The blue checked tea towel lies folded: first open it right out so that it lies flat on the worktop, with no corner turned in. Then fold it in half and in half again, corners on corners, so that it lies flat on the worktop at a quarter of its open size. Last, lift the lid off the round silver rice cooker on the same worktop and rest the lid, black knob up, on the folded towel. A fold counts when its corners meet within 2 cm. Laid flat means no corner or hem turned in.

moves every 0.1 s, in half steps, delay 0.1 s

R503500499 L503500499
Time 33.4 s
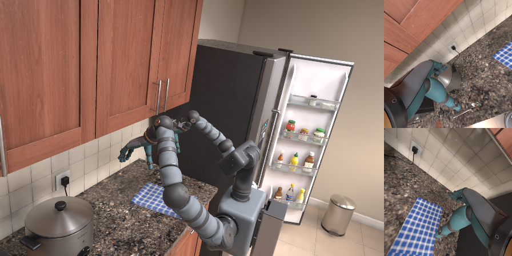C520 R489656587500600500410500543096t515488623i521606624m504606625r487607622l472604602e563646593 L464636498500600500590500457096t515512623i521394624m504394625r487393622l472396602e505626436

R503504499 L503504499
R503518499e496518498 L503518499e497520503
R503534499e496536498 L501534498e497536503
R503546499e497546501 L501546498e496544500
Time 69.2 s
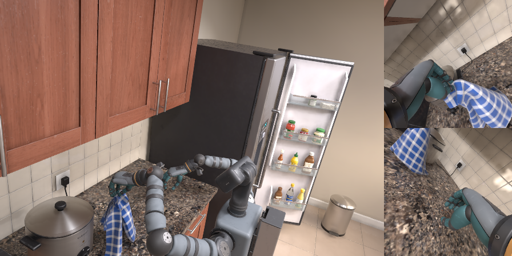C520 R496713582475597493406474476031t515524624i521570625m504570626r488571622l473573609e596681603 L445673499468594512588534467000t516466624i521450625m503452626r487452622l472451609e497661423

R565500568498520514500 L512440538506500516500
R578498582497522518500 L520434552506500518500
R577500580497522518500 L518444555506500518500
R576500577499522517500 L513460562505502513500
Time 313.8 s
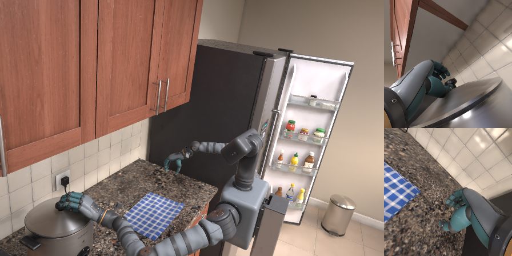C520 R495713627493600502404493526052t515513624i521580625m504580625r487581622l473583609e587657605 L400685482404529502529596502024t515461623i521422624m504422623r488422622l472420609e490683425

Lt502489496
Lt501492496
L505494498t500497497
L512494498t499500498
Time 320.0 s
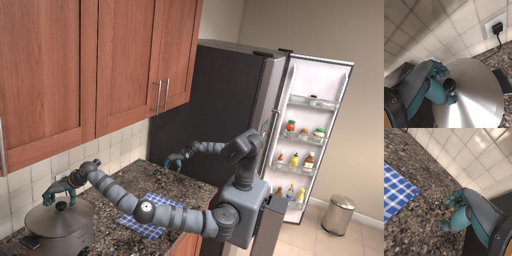C520 R495713627493600502404493526052t515513624i521580625m504580625r487581622l473583609e587657605 L395682482492600502598508482064t515493624i521414625m504414625r487413622l472411609e481655448

hold
Lt500496500i500504500m500503500r500503500l500504500
Lt500494500i500506500m500505500r500505500l500506500
Li500506500r500505500l500506500
Lt500495500i500505500m500505500r500505500l500506500
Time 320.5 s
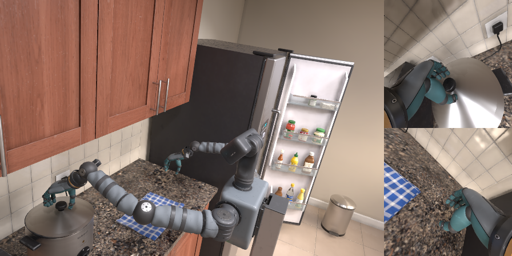C520 R495713627493600502404493526052t515513624i521580625m504580625r487581622l473583609e587657605 L395683482492600502598508482054t515488624i521419625m504418625r488417622l472417609e481655448

Lt500496500i500505500m500505500r500505500l500506500
Lt500496500i500505500m500505500r500505500l500506500
Lt500496500i500505500m500505500r500505500l500506500
Lt500496500i500504500m500504500r500505500l500506500
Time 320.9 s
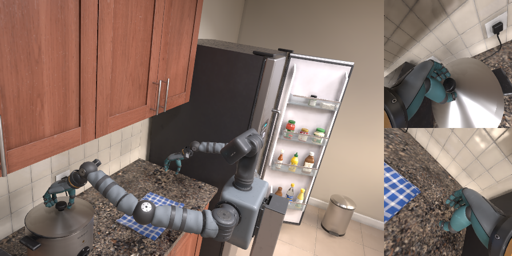C520 R495713627493600502404493526052t515513624i521580625m504580625r487581622l473583609e587657605 L395683482492600502598508482045t515484624i521425625m504423625r488423622l472424609e481655448

Lt500496500i500504500m500504500r500505500l500506500
Lt500496500i500504500m500504500r500505500l500506500
Lt499500500i500499500m500501500r500505500l500505500
Lt500491498i500503499m500501499l501499500
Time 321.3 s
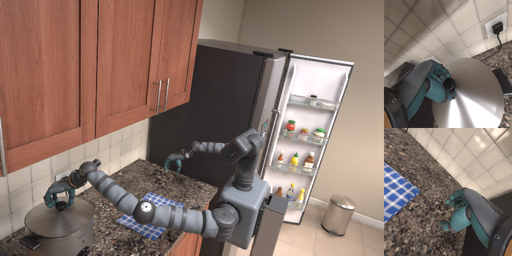C520 R495713627493600502404493526052t515513624i521580625m504580625r487581622l473583609e587657605 L395683482492600502598508482039t515482625i521428625m504427625r488430622l472432609e481655448

Lt501481496i500508498m500504499
Lt502474493i500513497m500507498
hold
Lt502476494i500514497m500509498r500502500l500502500
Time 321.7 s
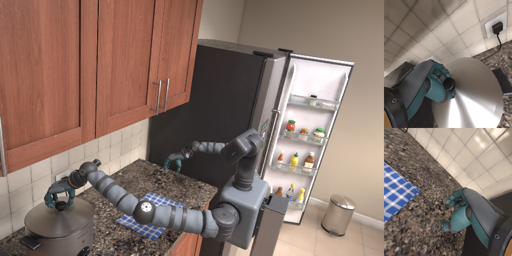C520 R495713627493600502404493526052t515513624i521580625m504580625r487581622l473583609e587657605 L395683482492600502598508482036t515478624i521428625m504426625r488431622l473430609e481655448

hold
Lm501510498
hold
L505498498
L507492499
L507484499
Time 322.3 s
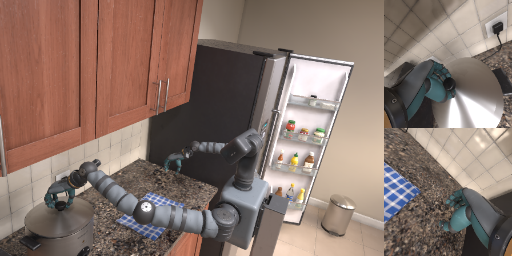C520 R495713627493600502404493526052t515513624i521580625m504580625r487581622l473583609e587657605 L395682482493600501598508482035t515478624i522429625m504427626r488433622l473432609e481655448

R503498497 L508476497
L510474498
L510474498
L510476498
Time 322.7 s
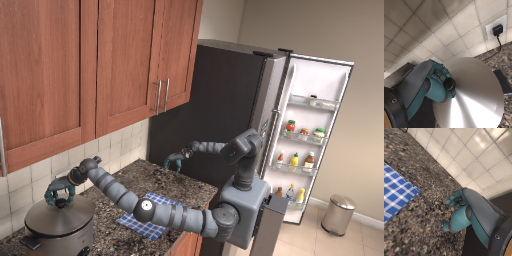C520 R495713627493600502404493526052t515513624i521580625m504580625r487581622l473583609e587657605 L396679482493600502598508482035t515478624i522429625m504427626r488433622l473432609e481653449

hold
L507494499
hold
hold
